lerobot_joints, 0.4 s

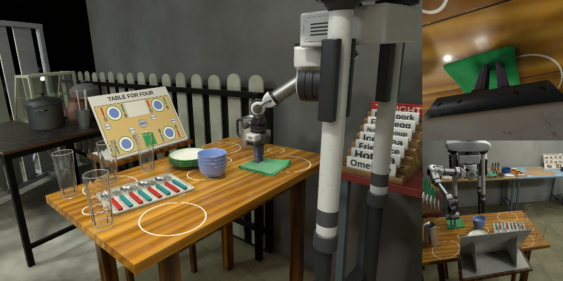R joints 78 103 -121 116 -92 57 34, 614 -197 758, 1 -1 -100, 3 -100 1, 16. Torso joints 634. Base. Camera -231 838 1216, 71 -65 -27, -68 -73 -5
{"j1.pos": 77.7, "j2.pos": 102.8, "j3.pos": -120.6, "j4.pos": 116.1, "j5.pos": -92.2, "j6.pos": 57.0, "j7.pos": 34.0, "grip.pos": 14, "t1.pos": 634.4, "forward.pos": 0.0, "left.pos": 0.0, "turn_left.pos": 0.0}

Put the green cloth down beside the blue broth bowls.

{"j1.pos": 75.3, "j2.pos": 102.5, "j3.pos": -122.6, "j4.pos": 130.4, "j5.pos": -102.2, "j6.pos": 57.2, "j7.pos": 53.4, "grip.pos": 14, "t1.pos": 633.7, "forward.pos": -0.2, "left.pos": 0.1, "turn_left.pos": 0.0}
